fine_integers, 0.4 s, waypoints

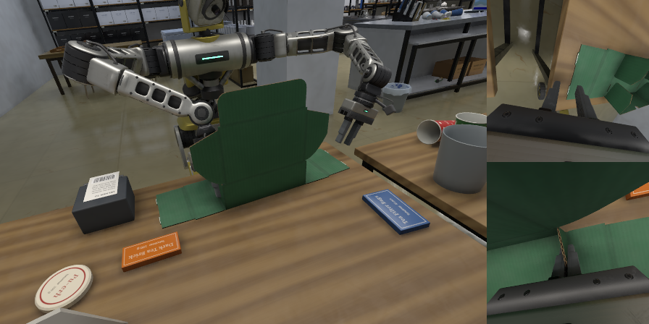R 497 -117 32, 39 1 -92, 3 -100 0, 2. L 438 318 53, 2 -44 -90, 3 -90 44, 30. Base. Camera 1047 -221 448, -82 26 -51, 35 94 -8
49670,-11696,3151,-30718,-479,-6229,230,43758,31848,5339,26864,408,131,3012,0,0,0

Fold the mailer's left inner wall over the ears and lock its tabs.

49732,-11930,3470,-30186,-240,-6144,0,43543,30960,2866,26552,419,72,12,13,3,0
